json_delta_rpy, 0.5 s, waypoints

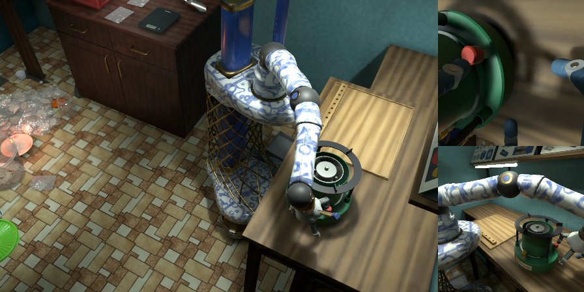R 582 -271 107, 3 42 -91, -6 -90 -43, 99, tips 0 -58 146, 50 29 147, -50 29 147. Base. Camera 945 -969 1340, -51 40 -76, 62 78 0

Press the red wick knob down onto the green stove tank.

{"arm": {"position": {"x": 1.1, "y": 8.9, "z": -1.5}, "rotation": {"roll": 0.1, "pitch": -0.5, "yaw": -0.2}, "thumb": {"thumb_x": 0.0, "thumb_y": 0.1, "thumb_z": 0.0}, "index": {"index_x": 0.0, "index_y": -0.1, "index_z": 0.0}, "middle": {"middle_x": 0.0, "middle_y": 0.3, "middle_z": 0.0}}, "base": {"forward": -0.1, "left": -0.1, "turn_left": 0.0}}
